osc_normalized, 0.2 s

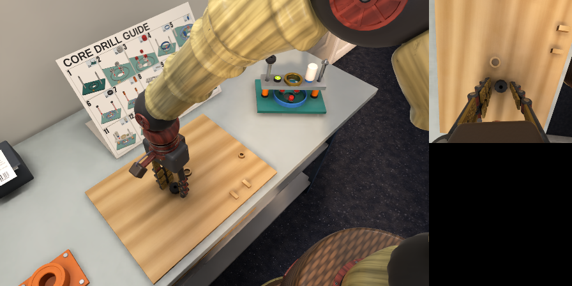R 529 106 33, 0 0 -100, -98 -17 0, 46. Camera 170 294 700, 46 -42 -78, -69 -72 -1

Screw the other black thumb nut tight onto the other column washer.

[-0.001, -0.002, 0.001, 0.000, 0.000, 0.000, 0.70]
